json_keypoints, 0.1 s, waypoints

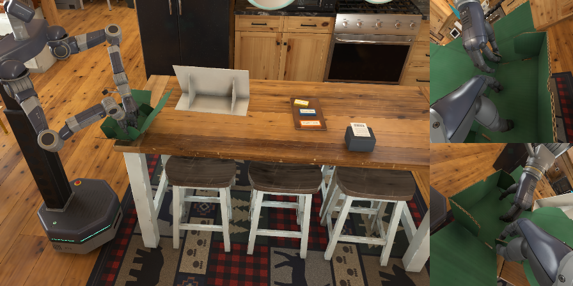R 508 -113 50, 15 -11 -98, 2 99 -11, 18, tips 15 45 122, 20 58 122, 4 99 126, -12 99 122, -25 86 108. L 476 27 17, 1 -1 -100, -56 83 -1, 73, tips 14 -3 124, 24 -90 125, 8 -92 125, -10 -40 66, -22 -39 60. Base. Camera 1146 -1553 1170, -10 78 -62, 99 11 -2
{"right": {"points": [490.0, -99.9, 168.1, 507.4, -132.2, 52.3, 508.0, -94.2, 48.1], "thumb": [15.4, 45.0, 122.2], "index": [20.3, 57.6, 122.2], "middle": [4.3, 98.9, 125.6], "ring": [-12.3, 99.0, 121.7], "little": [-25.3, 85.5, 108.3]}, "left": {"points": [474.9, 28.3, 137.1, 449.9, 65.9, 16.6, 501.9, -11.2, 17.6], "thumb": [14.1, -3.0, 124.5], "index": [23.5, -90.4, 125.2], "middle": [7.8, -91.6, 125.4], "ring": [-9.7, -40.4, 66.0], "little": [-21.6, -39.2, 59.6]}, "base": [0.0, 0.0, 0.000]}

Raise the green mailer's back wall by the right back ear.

{"right": {"points": [481.8, -100.5, 147.9, 497.7, -125.7, 31.1, 497.9, -102.1, 28.4], "thumb": [19.1, 66.0, 111.8], "index": [20.1, 40.6, 113.0], "middle": [4.0, 98.1, 124.9], "ring": [-12.3, 98.0, 121.4], "little": [-25.1, 84.9, 108.5]}, "left": {"points": [477.4, 30.5, 124.1, 455.4, 62.8, 4.1, 499.2, -1.9, 4.1], "thumb": [15.1, -11.6, 124.4], "index": [23.8, -90.5, 125.4], "middle": [6.4, -97.2, 126.2], "ring": [-9.8, -40.0, 66.0], "little": [-21.4, -38.8, 59.6]}, "base": [-0.1, 0.1, 0.000]}
